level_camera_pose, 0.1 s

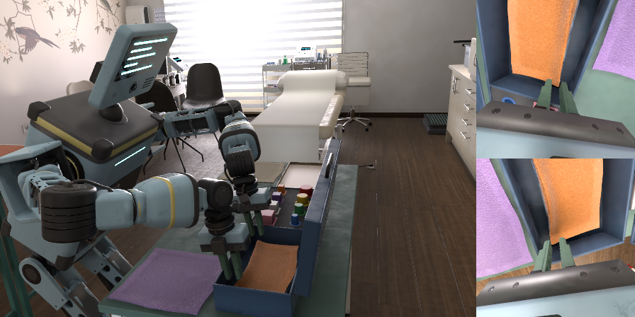R -49 573 843, 16 99 -5, 94 -16 -30, 17. L 16 574 1047, 16 99 -5, -94 17 29, 17. Base. Camera 654, -2 32 95, 100 7 0
R488643461516599495594484470017 L504644512516599495406517529017 B500500500

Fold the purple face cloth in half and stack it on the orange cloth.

R486639461515599496594485470017 L503639512515599496406515530017
